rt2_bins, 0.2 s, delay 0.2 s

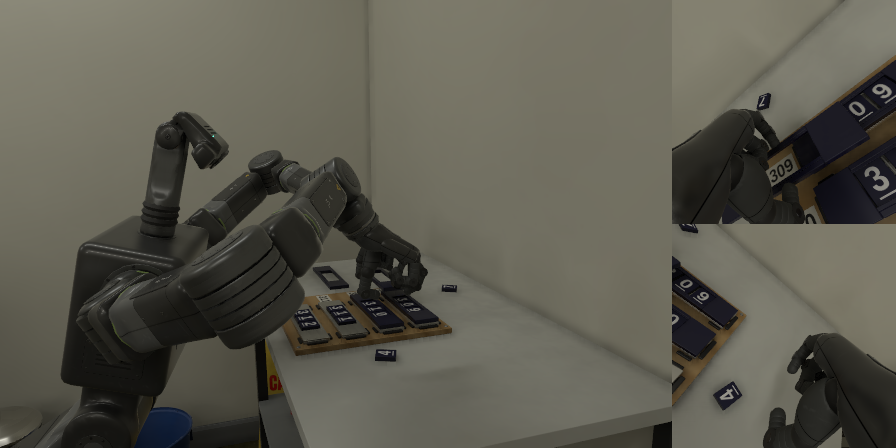R 489 -150 118, 0 -1 -100, 98 20 0, 27, tips 16 17 107, 16 75 108, 7 44 74, -10 41 66, -21 39 59. L 526 176 50, 1 0 -100, -99 -14 -1, 28, tips 16 -18 107, 16 -77 108, 6 -45 62, -10 -42 56, -22 -42 51. Base. Camera 330 -958 404, 8 98 -19, 100 -9 -3

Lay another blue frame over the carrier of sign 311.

0 128 128 128 128 128 128 183 128 128 128 128 128 128 128 128 128 128 128 128 128 128 128 100 92 125 129 128 131 221 128 128 128 128 128 128 128 128 128 128 128 128 128 128 128 128 128 128
